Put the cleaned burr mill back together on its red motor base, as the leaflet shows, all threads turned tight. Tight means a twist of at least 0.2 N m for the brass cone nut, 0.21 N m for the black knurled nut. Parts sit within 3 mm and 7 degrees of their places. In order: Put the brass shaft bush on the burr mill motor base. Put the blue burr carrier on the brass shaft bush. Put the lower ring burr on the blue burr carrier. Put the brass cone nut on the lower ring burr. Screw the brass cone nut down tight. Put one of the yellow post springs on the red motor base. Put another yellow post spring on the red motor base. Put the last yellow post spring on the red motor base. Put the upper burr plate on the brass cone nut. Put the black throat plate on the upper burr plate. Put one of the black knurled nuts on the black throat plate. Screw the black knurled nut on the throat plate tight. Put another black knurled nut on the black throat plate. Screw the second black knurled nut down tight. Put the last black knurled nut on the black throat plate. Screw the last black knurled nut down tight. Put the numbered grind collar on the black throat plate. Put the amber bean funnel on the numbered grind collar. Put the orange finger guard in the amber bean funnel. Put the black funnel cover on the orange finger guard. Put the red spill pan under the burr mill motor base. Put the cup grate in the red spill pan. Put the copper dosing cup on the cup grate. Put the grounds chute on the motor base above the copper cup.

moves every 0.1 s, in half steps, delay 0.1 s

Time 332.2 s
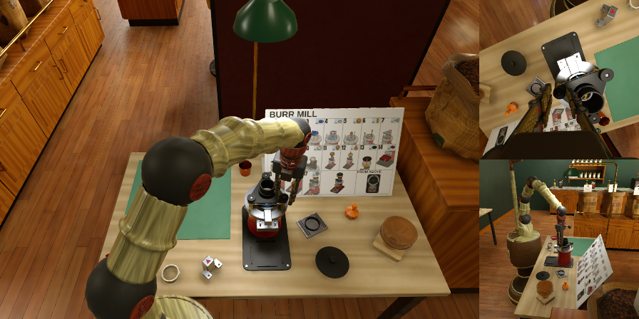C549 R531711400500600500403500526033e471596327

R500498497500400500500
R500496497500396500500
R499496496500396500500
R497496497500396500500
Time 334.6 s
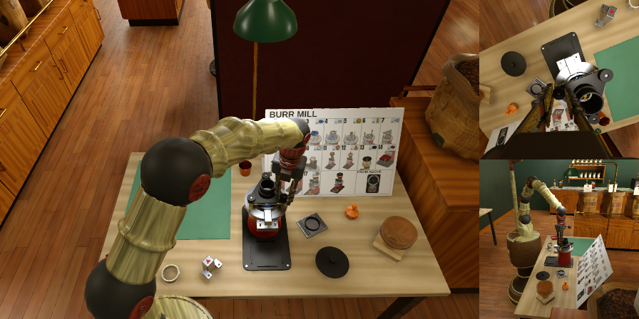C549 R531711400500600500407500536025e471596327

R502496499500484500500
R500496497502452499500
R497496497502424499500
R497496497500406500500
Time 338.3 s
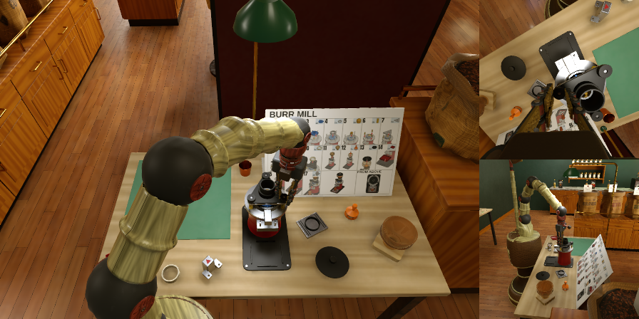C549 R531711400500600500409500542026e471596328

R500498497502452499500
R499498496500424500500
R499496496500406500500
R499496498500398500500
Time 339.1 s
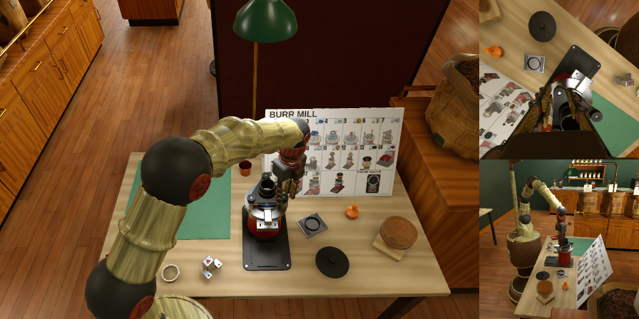C549 R531711400501600500427501432033e471596327

R499496498498400501500
R499498498498412501486
R500498497500438500500
R500496497500468500500
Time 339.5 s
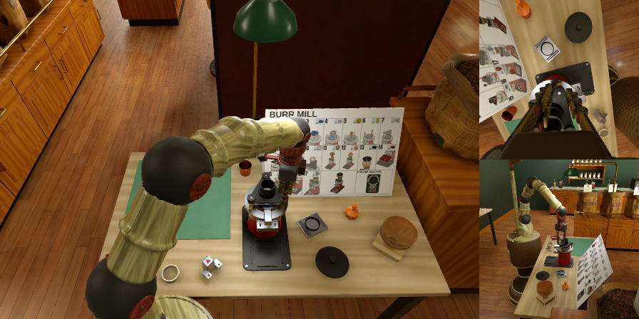C549 R531711400500600500486500401033e471596328

R499496496500494500500
R499496498502516499500
R500496500502548499500
R500496500502576499500
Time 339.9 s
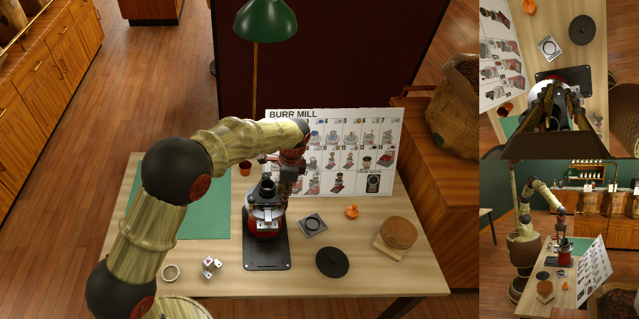C549 R531711400501600500485500401026e471596328

R500496500502594499500
R500496500502604499490
R500496500503606500500
R500496500502606499500
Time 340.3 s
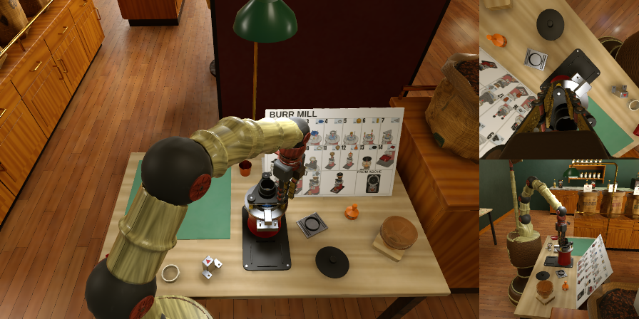C549 R531711400500600499432500426026e471596328

R500496500502606499500
R500496500502606499500
R502496499503602497500
R502496499503590497510
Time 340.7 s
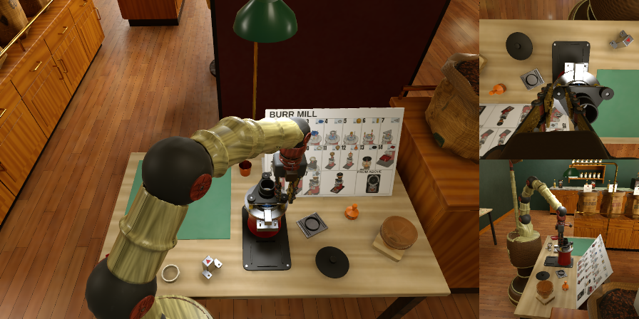C549 R531711400500600500400500503025e471596328

R502496499502564499507
R502496499500536497500
R502496499500508497500
R500496497502484499500
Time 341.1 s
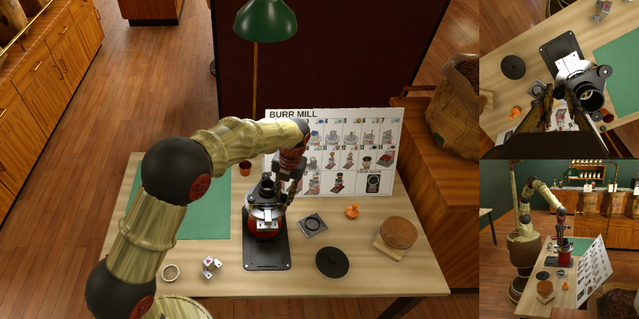C549 R531711400501600500409501541029e471596328

R499496496500452500500
R499496496500426500500
R499496498500408500500
R499496498500398500500
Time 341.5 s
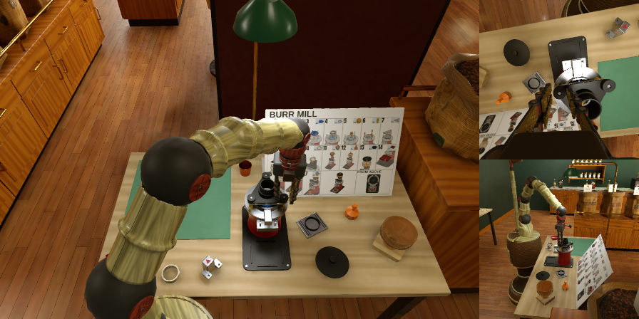C549 R531711400501600500400501502033e471596327

R497496497498394501500
R499496496498396501500
R500498497500396500500
R500498497500396500500
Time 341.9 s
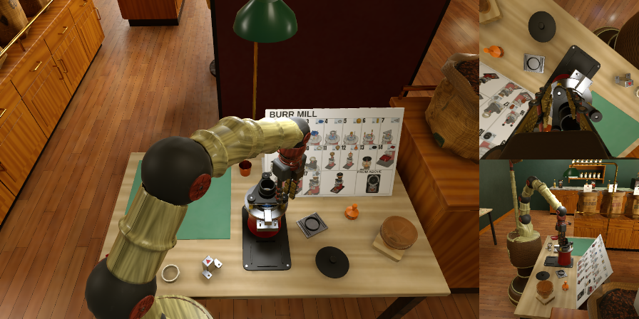C549 R531711400500600500427500432033e471596328

R499496496500402500500
R497496497500412500479
R499496498500438500500
R500496497498466501500
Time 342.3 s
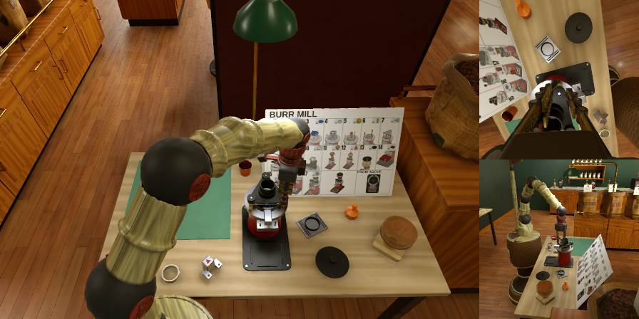C549 R531711400501600500486500401033e471595327

R500496497500494500500
R500498497500518500500
R500498497502548499500
R499498498502576499500
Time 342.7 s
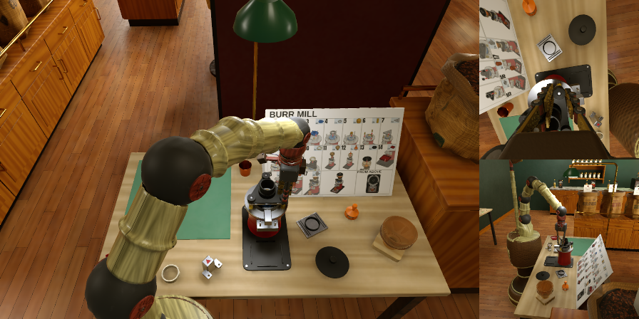C549 R531711400500600500485500401026e471596328

R499498498502594499500
R499498498502602499500
R499498498502604499500
R499498498502604499500
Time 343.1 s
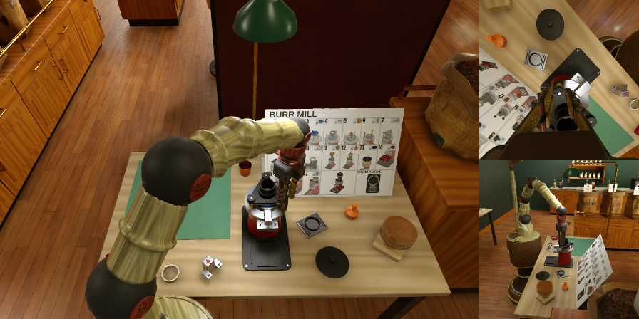C549 R531711400500600500432500427025e471596328

R499498498502604499500
R499498498502604499500
R499498498502600499500
R499498498502588499510
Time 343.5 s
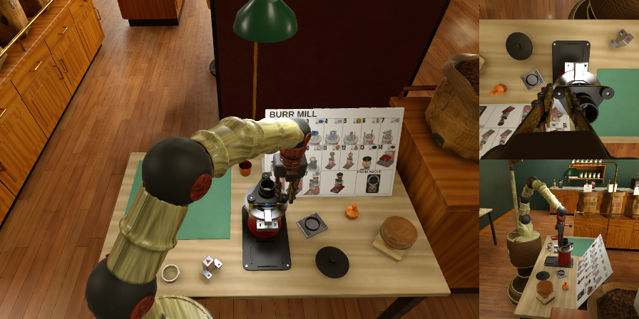C549 R531711400500600500400500495025e471596328

R499496498500562497507
R499496498500534497500
R499496498502514499500
hold
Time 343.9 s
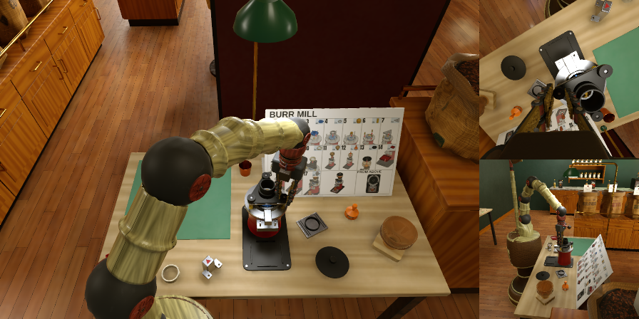C549 R531711400500600500409500542026e471596328

R500496497
hold
hold
hold
R497498497500492500500
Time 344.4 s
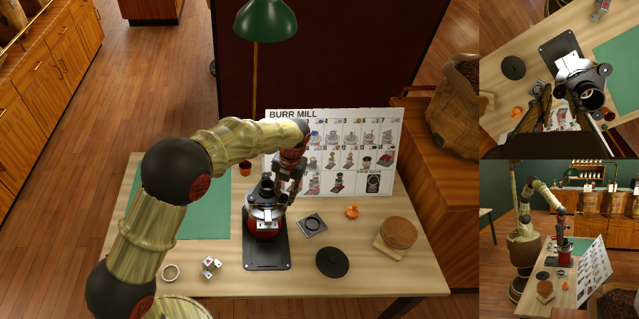C549 R531711400501600501410500543033e471596327

R499498498500478500500
R500496497500450500500
R500496497500422500500
R499496496500404500500
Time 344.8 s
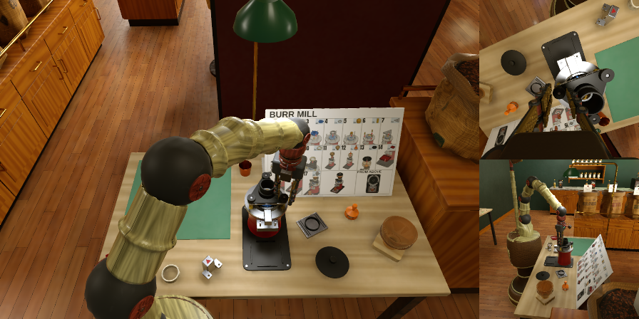C549 R531711400501600500405500532033e471596327

R497496497500396500500
R499496498500392500500
R499496498498390501500
R500498497498392501500
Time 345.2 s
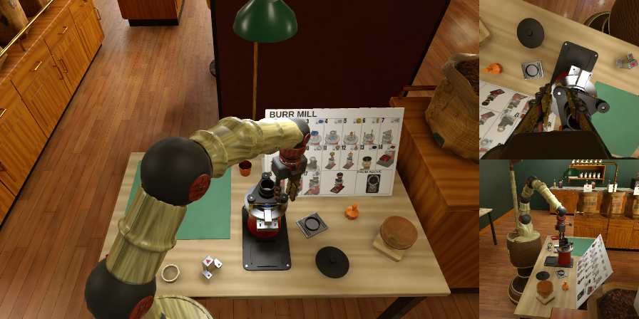C549 R531711400500600501412501453033e471596327

R500498497500394500500
R499496496500398500500
R499496496500408500479
R499496498500436500500
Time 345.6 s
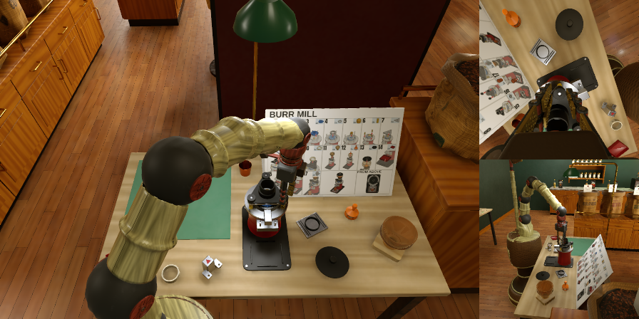C549 R531711400500600500470500405033e471596328

R499498498500464500500
hold
R500496497500496500500
hold
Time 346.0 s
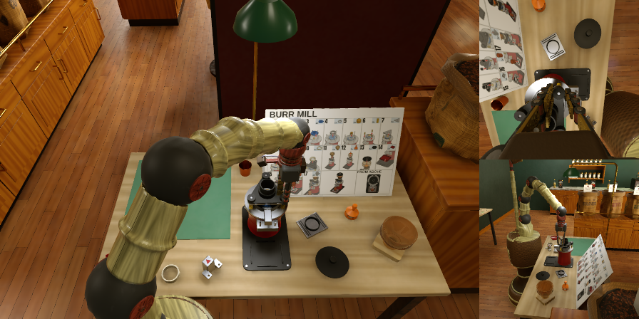C549 R531711400500600500502500400026e471596328

hold
hold
hold
R500496500502510499500
R500496500502524499500
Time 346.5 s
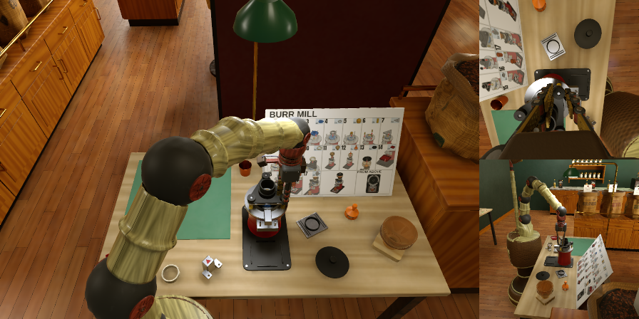C549 R531711400500600500502500400025e471596328

R500496500502552499500
R500496500502578499500
R500496500502596499500
R502496499502606499500
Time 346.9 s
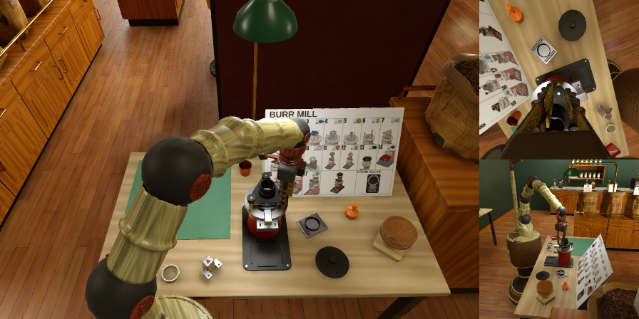C549 R531711400500600499461500408025e471596328

R502496499502612499500
R502496499502608499500
R502496499502582499500
R502496496500556497500
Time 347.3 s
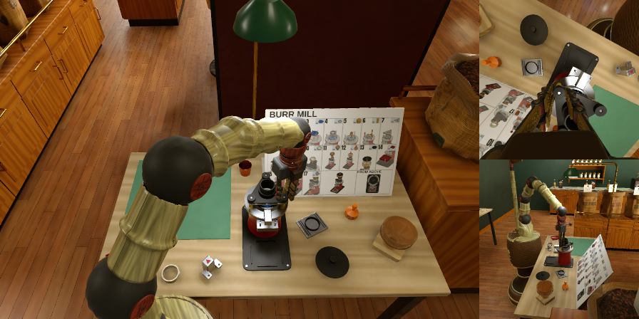C549 R531711400500600500409499459026e471596328

R499496496500498500500
hold
hold
hold
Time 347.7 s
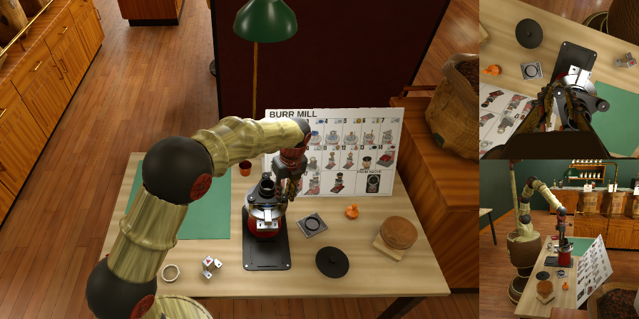C549 R531711400500600500407500464026e471596328

hold
R499496496500498500510
R499496496500498500508
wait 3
R500496497500500500500
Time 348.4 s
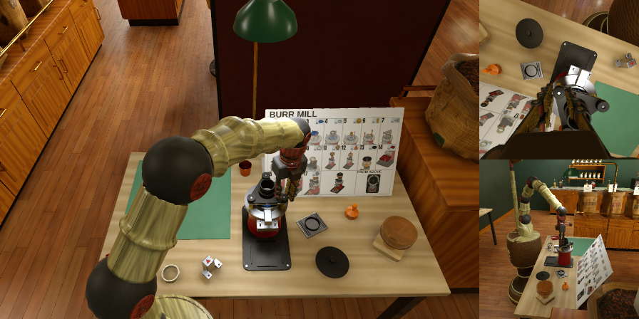C549 R531711400499600500407499463030e471596328

hold
hold
hold
hold
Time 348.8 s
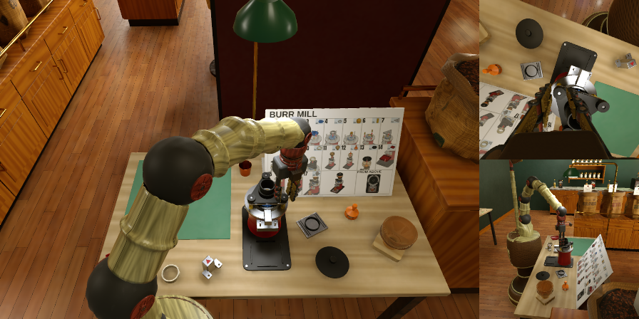C549 R531711400499600500407499463033e471596328

R497484497
R499470496
R500452497
R500444497
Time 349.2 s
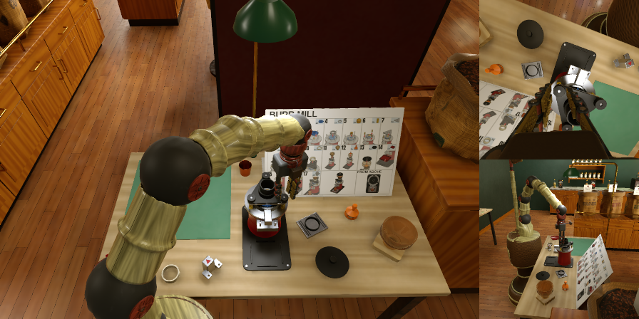C549 R531707400500600500407499463033e470595327

R499444498
R499452498
R499464498
R500474497
